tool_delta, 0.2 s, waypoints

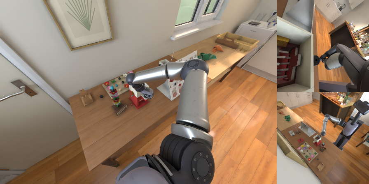R 65 529 394, 2 100 -2, 100 -2 -6, 0, tips 8 49 93, 15 36 103, 6 39 53, -9 36 47. Base. Head -35 50. Camera 685, 0 77 64, 100 0 0

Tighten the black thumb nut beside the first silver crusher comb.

R503492498501501499500t504502500i509479482m500498502r500499502 B500500500
